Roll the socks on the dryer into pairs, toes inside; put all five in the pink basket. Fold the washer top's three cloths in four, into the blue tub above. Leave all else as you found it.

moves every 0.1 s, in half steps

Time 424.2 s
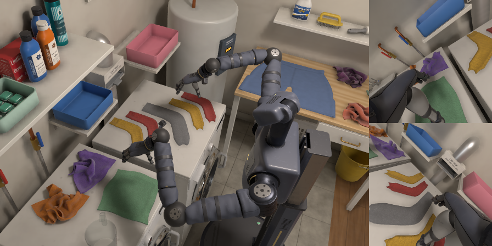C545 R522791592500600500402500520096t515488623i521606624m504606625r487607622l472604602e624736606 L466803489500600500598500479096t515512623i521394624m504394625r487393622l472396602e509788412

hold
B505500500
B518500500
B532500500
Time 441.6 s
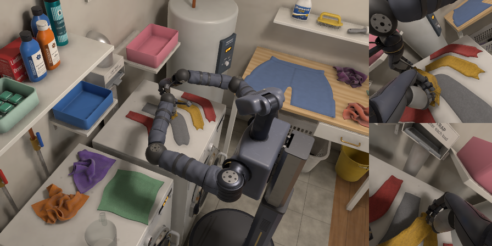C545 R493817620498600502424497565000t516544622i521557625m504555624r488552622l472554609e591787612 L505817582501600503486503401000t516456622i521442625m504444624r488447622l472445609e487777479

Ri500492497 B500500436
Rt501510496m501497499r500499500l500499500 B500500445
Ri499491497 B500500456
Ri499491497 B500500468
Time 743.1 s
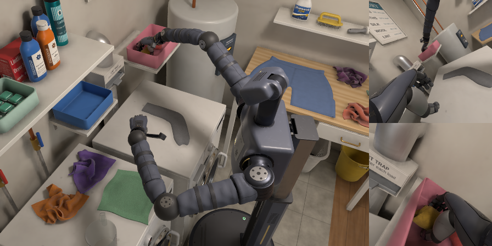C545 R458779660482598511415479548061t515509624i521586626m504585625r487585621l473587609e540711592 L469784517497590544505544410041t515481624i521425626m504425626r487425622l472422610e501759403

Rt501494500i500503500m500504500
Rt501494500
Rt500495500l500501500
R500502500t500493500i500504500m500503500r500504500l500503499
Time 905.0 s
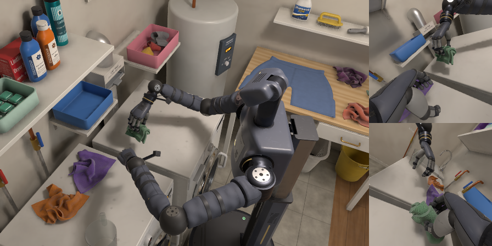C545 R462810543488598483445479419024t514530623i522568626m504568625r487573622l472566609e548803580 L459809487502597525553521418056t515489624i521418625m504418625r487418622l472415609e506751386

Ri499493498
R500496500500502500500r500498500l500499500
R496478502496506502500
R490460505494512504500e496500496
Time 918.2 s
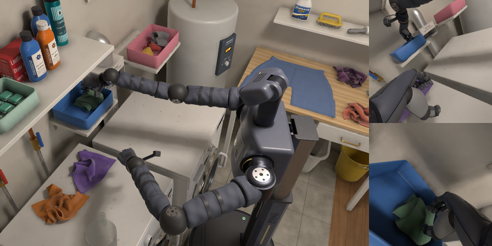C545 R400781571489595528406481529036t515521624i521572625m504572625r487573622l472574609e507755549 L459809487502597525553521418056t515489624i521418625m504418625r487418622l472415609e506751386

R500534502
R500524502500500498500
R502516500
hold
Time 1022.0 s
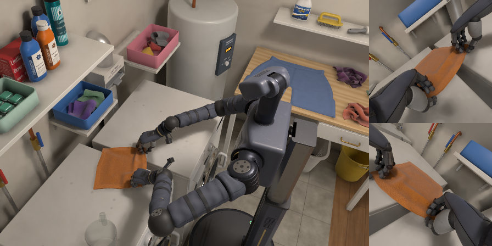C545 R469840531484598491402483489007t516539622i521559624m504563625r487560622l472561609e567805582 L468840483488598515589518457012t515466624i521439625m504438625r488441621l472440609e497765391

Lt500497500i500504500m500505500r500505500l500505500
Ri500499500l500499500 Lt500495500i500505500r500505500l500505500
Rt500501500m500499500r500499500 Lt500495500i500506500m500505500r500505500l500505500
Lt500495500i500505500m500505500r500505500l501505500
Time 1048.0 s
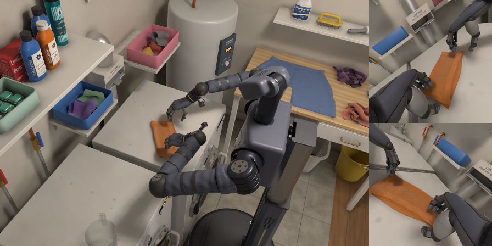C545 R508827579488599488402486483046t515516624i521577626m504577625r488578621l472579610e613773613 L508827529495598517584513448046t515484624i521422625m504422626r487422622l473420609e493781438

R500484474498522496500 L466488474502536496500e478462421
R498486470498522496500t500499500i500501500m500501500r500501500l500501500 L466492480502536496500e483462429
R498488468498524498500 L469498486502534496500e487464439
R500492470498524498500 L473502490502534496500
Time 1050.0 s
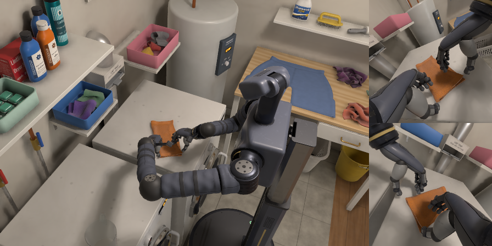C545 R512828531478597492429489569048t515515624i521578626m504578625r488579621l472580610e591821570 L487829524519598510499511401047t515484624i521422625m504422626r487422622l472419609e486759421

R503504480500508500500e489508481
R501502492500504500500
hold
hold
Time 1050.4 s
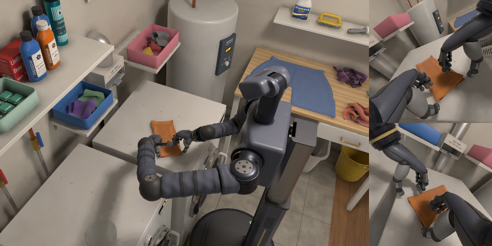C545 R512829530478597493431489572048t515515624i521578626m504578625r488579621l472580610e589822567 L487829524519598510499510401047t515484624i521422625m504422626r487422622l472419609e486759421

hold
R492530507500502500500t500499500i500501500r500501500l500501500 L513532517500504498500
R487558513500504500500 L522560532500506496500
R491556511 L518556525e506536532
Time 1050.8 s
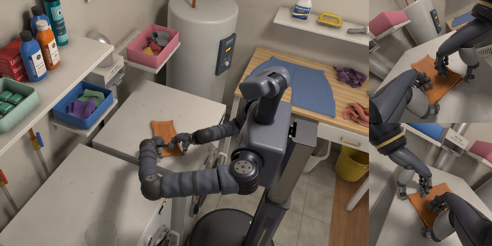C545 R510837531478597493432490573049t515515624i521579626m504578625r488579621l472581610e592822568 L490837528521597509496510401047t515484624i521422625m504422626r487422622l472419609e487764425

R498536506498502500500 L505536510e505518512
R502518500 L500516500e502510504
Rt500501500r500496500l500498500 Lt500498500i500503500m500502500r500502500l500503500e500502502
R500504500502500500500t501505500i499497500m500498500r500493500l500494500 L500504500500500500500t500496500i500502500m500501500r500506500l500506500
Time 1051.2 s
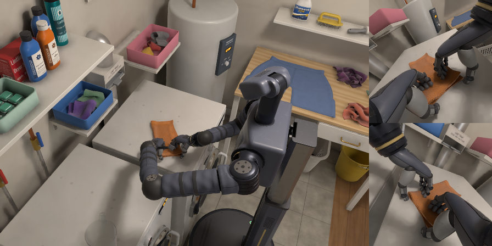C545 R510840531477597493433489573049t515515624i521579626m504579625r488578621l472580610e594822568 L491840529521597510496511401045t515483624i521423625m504423625r487422622l472421609e488767427

R496504504t500504500m500497500r500497500l500498500 L500504504502500500500t500497500i500503500m500503500r500504500l500502500
R496504504502500500500t500505500i500495500m500495500r500496500l500497500 L500502506i500501500m500501500r500506500l500504500
R496504504502500502500t500502500i500499500m500500501r500496500l500496500 L500502504502500500500t500494500i500503500m500501500l500504500
R496504504502500502500t500506499i500497499m500499500r500496500 L498502506504500500500t501490499i500505500m500502500
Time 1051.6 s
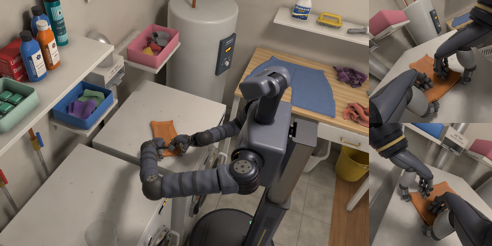C545 R509840532476597495433487573040t515519624i521575626m504574625r488573621l472575610e594822569 L491840530521597512496513401037t515479624i521426625m504426625r487428622l472426610e488768427

R496504504502500502500t500511498i500494499m500498500r500496500l500496500 L498502506504500498500m500502500r500503499l500503500
R494504506502500502500 L500502506504500498500t500492499i500505499m500503500r500504499l500503500
R494502504502500502500t500507499i500495500m500499500r500497500l501497500 L500502506504500500500t500494499i500505499m500503500r500505500l500504500
R496502504504500504500t500505500i500496500m500499501r500497500l501497500 L500502506506500500500t500495499m500503500l500504500
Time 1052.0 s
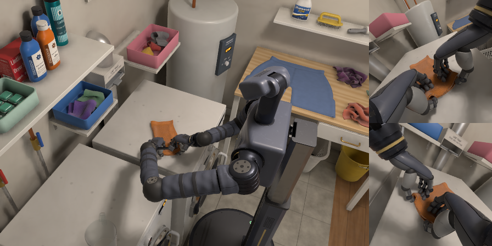C545 R508840533474597497433484573025t515530623i521569625m504571624r488569621l472571610e594822569 L491840531521596516496517401023t516469623i521432624m504430624r488432622l472430610e489770427

R496502504504500504500m500498501r500497500l500496500 L498502506506500500500t500496499i500504500m500503500r500504500l500503500
R496502504504500504500t500504499i500497499m500498500r500497500 L498502506506500500500t500497499i500503500r500503500l500503500
R496502504504500504500t500504499i500496499m500498500r499496501l500496500 L500502506506500500500t500497500i500503500m500502500
R496502504506500506500m500498500 L500502504508500499500m500502500r500502500l500502500
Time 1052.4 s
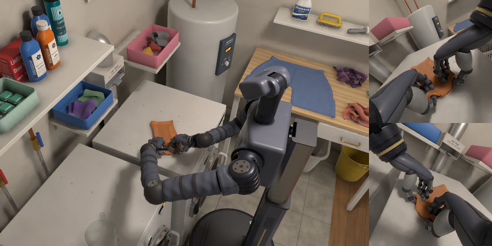C545 R507840534471596501434479572017t516534622i521565624m504567624r488565622l472567610e595821569 L491840533521596520496522402017t516466622i521436624m504433624r488436622l472434610e489773426

R496502504507500508500 L500502504510500499500t499497500i500502500r500502500l500502500
Rt500502500i500498500r500499500l500498500e499496508 Lt499497499i500502499m500502500r500502500l500503500
Rt500502500m500500501r500499500 L500502502502500500500t499497499i500503499m500502500r500502500
Ri500498500 Li500502500m500502500r500503500
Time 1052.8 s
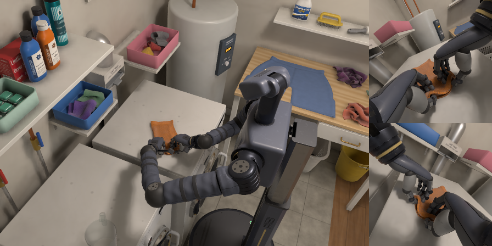C545 R507840535468595503435475571014t516535622i521563624m504565624r487563622l473564610e594821571 L491840533522595524496526403013t516465622i521438624m504435624r488438622l472437610e491776425

Rt500503499i500497500m500499500r500498500l500499500 Lr500502500
Rm500499500l500498500 Lt500497500m500502500l500501500
Rt500503499i500497500r500498500 Li500502500r500502500
Rm500499500 Lm500502500l500502500
Rt500502500m500499500r500498500 Lt499496499i500503500m500503500r500503500
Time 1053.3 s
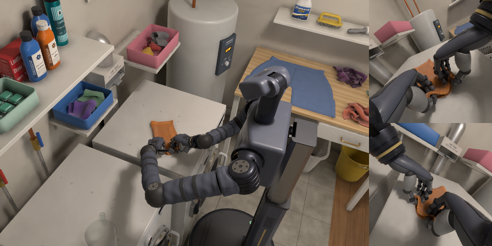C545 R507840535468595504435475571010t516538622i521561625m504564624r487561622l473562610e594821571 L491840533522595524496526403011t516464623i521440625m504437625r487439622l472439610e491776425

Rt500502500i500498499l500499500 Lt499495499
R500502500500500500500m500499500 Li500503499r500503499l500501500
Rt500502500m500498500r500498500 Lm500503499r500503499l500502500
Ri500498500 Lt499495498i500503499r500503499
Rl500499500
Rt500503499r500498499 Lm500503500
Ri500497499m500498500r500497499l500498500
R500494502498500498500 L498494500
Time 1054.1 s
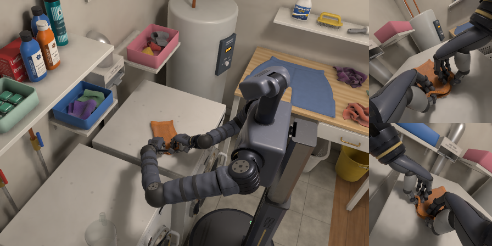C545 R506840535468595504435475571007t516539622i521560624m504562624r487560622l473560610e594821571 L491840533522595524496526403008t517463623i521441624m504438625r487441622l472441610e491776425

R499462510493500492500r500498500 L497462508502500500500
R495434520489500489500 L493434519504500500500r500502500e486460505
R494430529487498491500t500499501i500499500 L494430529502498500500
R497440536489498493500t500497501i500501500m500501500 L493440535500498502500
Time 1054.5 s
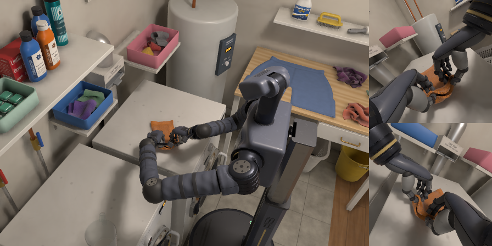C545 R506829539474596497433484572006t516539622i521559624m505561625r487558622l473559610e590819573 L490828537521594526497527404006t516462622i521442624m504440625r487443622l472441610e488769426

R497450542494498494500r500499500 L491450539500496504500
R495456544494496494500i500500501l500499500e488480533 L489458543l501501500
R492462549494496494500e491476537 L489462545502496502500t500497500
R488466553494498496500m500499500 L490466551502496504500
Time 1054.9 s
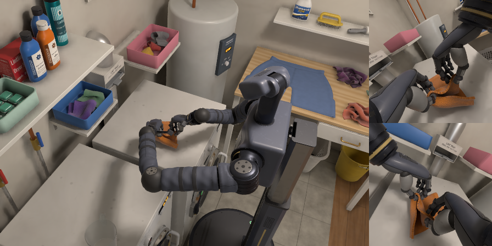C545 R505818549478597491430491571009t516536623i521560625m505562625r487557622l473559610e587815579 L487819546519594527499528404005t516461622i521442624m504440625r487443622l473442610e487762434

R488474555492498495500 L490474555502496504500t500496499r500501500
R488484559492496495500 L490484557502496504500i500503500m500502499l500501500
R488498559494496496500 L490498557502494504500t500496499e510500551
R488514559494496496500t500501500r500499500 L490512557502494504500e514506553
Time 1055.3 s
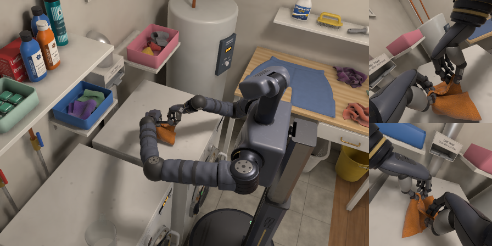C545 R502815561482597485428498570009t516536623i521559625m505561625r487557622l473558610e589811586 L485815559515594529501529404004t516461622i521442625m504440625r487444622l473443610e488761445

R488526559492498495500 L488526557502496504500r500501500e520522559
R488536559494498494500 L488536557504496504500t500495499i499503499m500502500l500501500e526534558
R488552557494498494500 L490552555504498504500r500501500
R490560551494500494500i500499499 L490560549504500502500i500504499r500501500
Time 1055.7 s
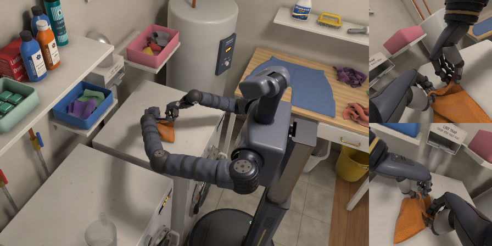C545 R500823574487597479427505568008t516537623i521559625m505561625r487556622l473558610e595808590 L482823572512594531503531405004t516460623i521442625m504441625r487445622l473443610e494768459

R493554537t500502500m500499500 L493556537t500495498m500503499r500502500l500501500
R496540524i500498499 L496542522502498502500i500505499
R499520510i500499500 L499520510t500494498
R500506500t499499500i500500501l500499500
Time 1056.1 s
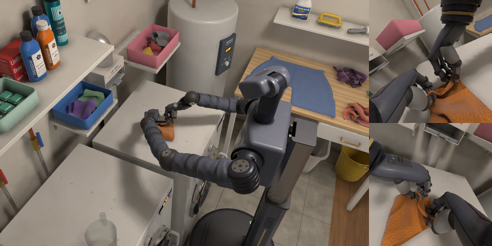C545 R498832580488597477427507568005t516539623i521558624m505560625r487556622l473558610e598809590 L481832578512594533503532405003t516461623i521443625m504442625r487447622l473444610e501777468

R500500498r500499500 L498500498l500501500
Rt500499500
hold
R500500500 L500500502m500503499
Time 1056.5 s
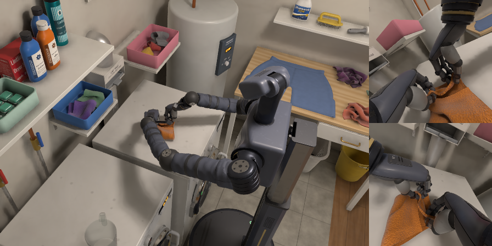C545 R498832580488597478427507568006t516538623i521558625m505560624r487555622l473558610e598809590 L481832578512594533503533406003t516461623i521443625m504442625r487447622l473445610e501777468

R500508504 L500506506
R501514508 L501514510
R501510510502500502500 L501512510502500500500t500497499i500503499m500501500r500498500l500498500
R501504508504500504500 L501504508504500500500t499504501i500497500m500497501r500493500l500494500
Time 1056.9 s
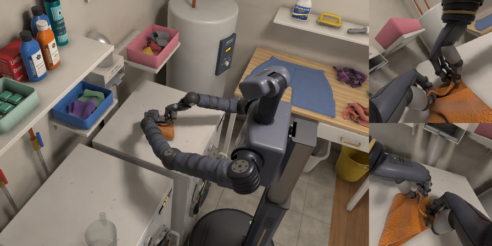C545 R498834581488597478427506568006t516538623i521558625m505560624r487555622l473557610e599809590 L481835579512594533503533406003t516461623i521443625m504442625r487447622l473445609e504778471

R500500506504500506500t500497501i500502500m499501501r500503500l500503500 L500500506506500500500t499510501i500493500m500493500r500489500l501492500
R500496502507500508500t499493501i500505500m499504501r500508500l500507500 L500498502506500500500t499508501i500494500m500495500r500492500l500494500
R502494502509500507500t499487501i500511500m500509500r500511500l501509500 L500494500506500502500t500513501i500490500m500491500r500490500l499489500
R502490500509500509500t500493501i500505500m500504500r500508500l500507500 L500492500508500501500t500508500i500496500m500497500r500496500l499493500
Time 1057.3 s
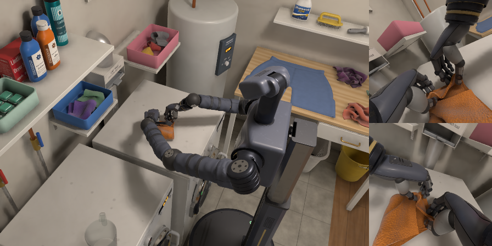C545 R498834583483597483427499568018t515531624i521563625m504564625r487562622l473564610e601809590 L481834581512592537503537407020t515470624i521435625m504435625r487436622l472436610e505780470

R502488500509500509500t500489500i500510500m500509500r500511500l500512500 L500488500508500499500t500514500i500491500m500491500r500491500l501490500
R502484500507500508500t500496500i500504500m500503500r500506500l499507500 L500484498506500500500t500508500i500497500m500497500r500496500l501496500
R504476504504498506500t500492500i500508500m500508500r500508500l500509499 L500476494502500500500t500509500i500491500m500491500r500490500l500490500
R511466509504494504500r500505500 L501468492498500500500t500502500i500496500m500496500r500495500l500495500
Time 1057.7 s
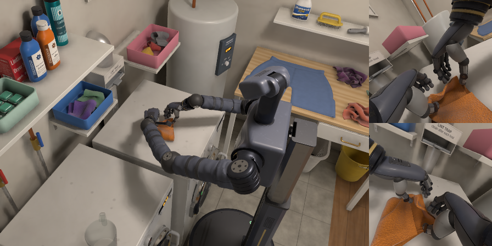C545 R499830583477597488427491568034t515523624i521572625m504571625r487572622l472574609e604808590 L481830580512590541503541409039t515482624i521428625m504428625r487427622l473426610e503780467

R521454518504490504500m500504500e525466536 L503464486494500500500t500505500i500492500m500492500r500492500l500491499e468460478
R532450528504486502500l500501500 L505468480490498501500t500502500i500496500m500496500r500496500l500496499e464448477
R545450537506482500500 L510478473486496501500t500505500i500494500m500494500r500494500l500494500e468450474
R553454542508482501500 L516488469484496503500r500497500e474456474
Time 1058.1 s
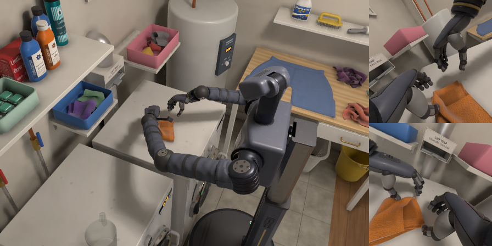C545 R506820589477597489420488559042t515519624i521575625m504575625r487576622l473578609e612798599 L482824576510593535504534406050t515486624i521420625m504420625r487420622l473417609e496770462

R558460546512482503500 L518492467484494505500t500505500i500495500m500495500r500495500e474448480
R560464546512482503500e582428522 L520494468484492503500l500497500
R553470538512484503500e571444507 L518496473486494503500t500505500i500495500m500495500r500495500
R540478531510488503500 L512496477488494503500
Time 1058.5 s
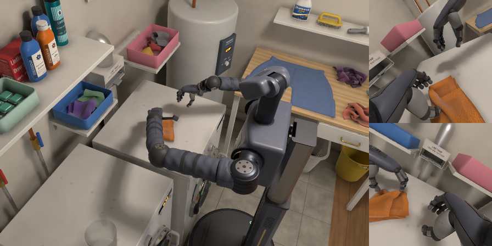C545 R518811599476597495414480547042t515519624i521575625m504575625r487576622l473578609e630783604 L486823569506597524507524403061t515491624i521415625m504415625r487414622l472413609e491757458

R521488518 L505500486l500498500
L502500496
Ll500498500
hold
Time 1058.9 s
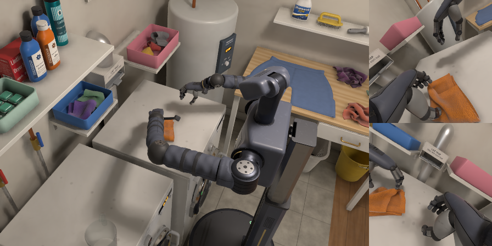C545 R520810601475597497413479544042t515519624i521575625m504575625r487576622l473578609e633782604 L486823567505598522509521403066t515494624i521413625m504413625r487412622l472411609e491754458

hold
hold
hold
R500502498
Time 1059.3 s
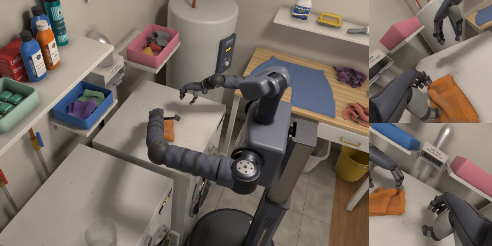C545 R521810601475597497413479544042t515519624i521575625m504575625r487576622l473578609e633782604 L487823567505598522509521403066t515494624i521413625m504413625r487412622l473412609e491754458

hold
hold
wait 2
R502500502 L498500498 B500500498
R504500504 L496500496 B500500496
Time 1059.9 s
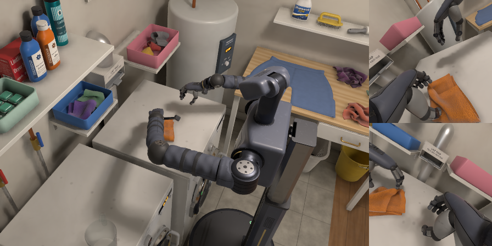C545 R521810602475597497413479544042t515519624i521575625m504575625r487576622l473578609e634782604 L487823567505598522509521403066t515494624i521413625m504413625r487412622l473412609e491754458

R506500504500502500500 L496498494 B500500494
R508500503 L496498494500498500500 B500500492
R508500503 L493500490 B500500490
R508498503500502500500 L491500487500496500500 B500500488
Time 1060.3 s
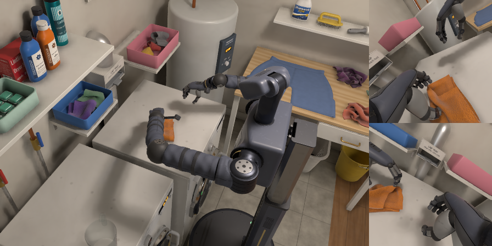C545 R525810604475597497414479547042t515519624i521575625m504575625r487576622l473578609e638782602 L487823568505598522508521403066t515494624i521413625m504413625r487412622l473412609e490753459

R506498504 L489500485500496500500 B500500487
R506500504 L487500483498496500500 B500500486
R506500504 L484500479498494500500 B500500485
R506500502500502500500 L482500475500494500500 B500500483
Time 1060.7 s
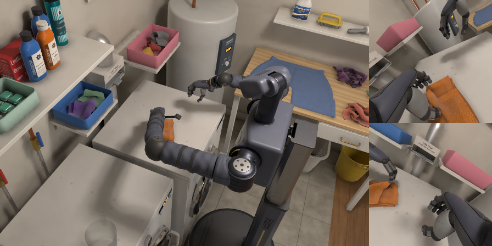C545 R532810608475597499417479552042t515519624i521575625m504575625r487576622l473578609e645783599 L488823569505598521507520402066t515494624i521413625m504413625r487412622l473412609e488751461

R506500502 L480500473500494500500 B500500481
R506500502 L480500473500494500500 B500500480
R504500502500502500500 L478500472500492500500 B500500480
R504498502 L476500468500492500500 B500500479
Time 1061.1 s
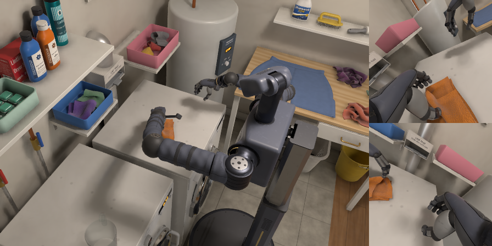C545 R542810613475597500421479558042t515519624i521575625m504575625r487576622l473578609e653783595 L489823570505598521506521402066t515494624i521413625m504413625r487412622l473412609e485749463

R504498502 L473498466500492500500 B500500478
R504500502 L473500466500492500500 B500500477
L473500466500492500500 B500500477
R502500500 L473500464500490500500 B500500477
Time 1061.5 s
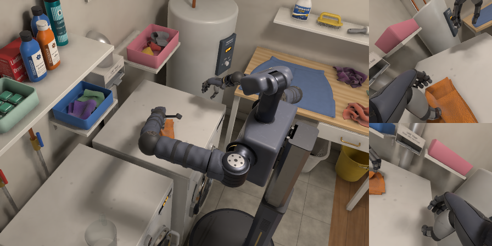C545 R552810617475597502425479563042t515519624i521575625m504575625r487576622l473578609e662784591 L489823570506598521506521402066t515494624i521413625m504413625r487412622l473412609e481747464

R502500500 L471500464500490500500 B500500476
L469500462500492500500e487496465 B500500476
Re500504500 L469500462500492500500e489496463 B500500477
L471500462500490500500e489500461 B500500477
